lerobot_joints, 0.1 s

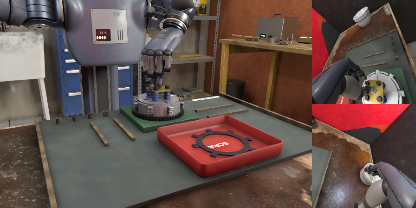R joints 111 70 -72 117 -102 106 -117, 461 -345 297, 0 0 -100, 92 -39 0, 96, tips 15 -12 123, 21 106 124, 4 106 125, -13 107 122, -28 104 102. L joints 137 20 -143 116 122 -13 6, 466 25 112, 0 1 -100, -51 86 1, 7, tips 15 -31 125, 16 -62 126, 7 -44 73, -10 -40 66, -22 -39 58. Torso joints 520. Camera 1061 -232 268, -87 38 -31, 40 92 2
{"right_j1.pos": 110.8, "right_j2.pos": 69.5, "right_j3.pos": -71.8, "right_j4.pos": 116.7, "right_j5.pos": -101.8, "right_j6.pos": 106.2, "right_j7.pos": -117.2, "right_grip.pos": 100, "right_thumb_x.pos": 15.0, "right_thumb_y.pos": -12.0, "right_thumb_z.pos": 123.1, "right_index_x.pos": 21.1, "right_index_y.pos": 105.6, "right_index_z.pos": 124.2, "right_middle_x.pos": 4.0, "right_middle_y.pos": 106.3, "right_middle_z.pos": 125.3, "right_ring_x.pos": -12.5, "right_ring_y.pos": 106.7, "right_ring_z.pos": 121.6, "right_little_x.pos": -28.1, "right_little_y.pos": 104.4, "right_little_z.pos": 102.2, "left_j1.pos": 137.4, "left_j2.pos": 19.9, "left_j3.pos": -142.6, "left_j4.pos": 116.3, "left_j5.pos": 121.8, "left_j6.pos": -12.6, "left_j7.pos": 5.8, "left_grip.pos": 7, "left_thumb_x.pos": 15.2, "left_thumb_y.pos": -31.5, "left_thumb_z.pos": 124.6, "left_index_x.pos": 15.8, "left_index_y.pos": -62.1, "left_index_z.pos": 125.6, "left_middle_x.pos": 6.6, "left_middle_y.pos": -44.0, "left_middle_z.pos": 72.9, "left_ring_x.pos": -10.0, "left_ring_y.pos": -40.3, "left_ring_z.pos": 65.6, "left_little_x.pos": -21.8, "left_little_y.pos": -39.4, "left_little_z.pos": 58.2, "t1.pos": 519.6}

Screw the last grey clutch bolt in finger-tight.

{"right_j1.pos": 110.9, "right_j2.pos": 69.2, "right_j3.pos": -71.8, "right_j4.pos": 116.5, "right_j5.pos": -101.8, "right_j6.pos": 106.4, "right_j7.pos": -117.1, "right_grip.pos": 100, "right_thumb_x.pos": 14.9, "right_thumb_y.pos": -12.0, "right_thumb_z.pos": 123.1, "right_index_x.pos": 21.1, "right_index_y.pos": 105.6, "right_index_z.pos": 124.2, "right_middle_x.pos": 3.9, "right_middle_y.pos": 106.3, "right_middle_z.pos": 125.3, "right_ring_x.pos": -12.6, "right_ring_y.pos": 106.7, "right_ring_z.pos": 121.6, "right_little_x.pos": -28.2, "right_little_y.pos": 104.3, "right_little_z.pos": 102.2, "left_j1.pos": 141.9, "left_j2.pos": 14.9, "left_j3.pos": -147.1, "left_j4.pos": 118.6, "left_j5.pos": 103.4, "left_j6.pos": -8.0, "left_j7.pos": 34.8, "left_grip.pos": 7, "left_thumb_x.pos": 15.3, "left_thumb_y.pos": -31.9, "left_thumb_z.pos": 124.3, "left_index_x.pos": 15.8, "left_index_y.pos": -62.1, "left_index_z.pos": 125.6, "left_middle_x.pos": 6.6, "left_middle_y.pos": -44.1, "left_middle_z.pos": 73.6, "left_ring_x.pos": -10.0, "left_ring_y.pos": -40.3, "left_ring_z.pos": 65.4, "left_little_x.pos": -20.8, "left_little_y.pos": -39.4, "left_little_z.pos": 59.1, "t1.pos": 519.1}
